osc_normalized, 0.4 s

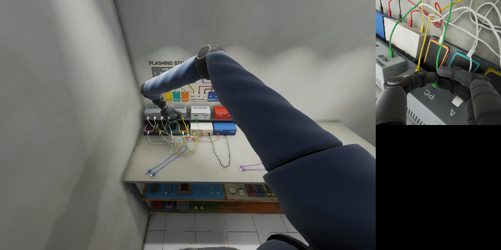R 955 -41 126, 20 -42 -88, -13 88 -45, 0, tips 0 -12 159, 15 7 160, -15 9 160. Base. Camera 143 -15 761, 75 -12 -65, -15 -99 0

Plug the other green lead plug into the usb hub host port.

[0.015, -0.006, 0.006, 0.000, 0.000, 0.000, 1.00, 0.000, 0.000, 0.000, 0.000, 0.000, 0.000, 0.000, 0.000, 0.000, 0.000, 0.000, 0.000]
